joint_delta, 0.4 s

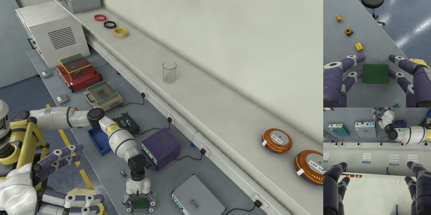R joints 132 58 -60 113 -84 97 131, 540 -363 683, 84 23 -50, -31 95 -8, 202, tips 29 -117 235, 29 116 235, -29 116 235, -29 -116 235. L joints 91 -9 -87 59 -74 71 -129, 695 -331 38, -11 -44 -89, -97 24 0, 78, tips 29 51 235, 29 -52 234, -29 -56 235, -29 49 234. Torso joints 566. Camera 733 -704 1350, 18 66 -73, 97 -26 0

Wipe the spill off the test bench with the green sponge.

R497503500504500497501500 L500574487638492469562501t500501500i500500500m500508500r500498500 T503
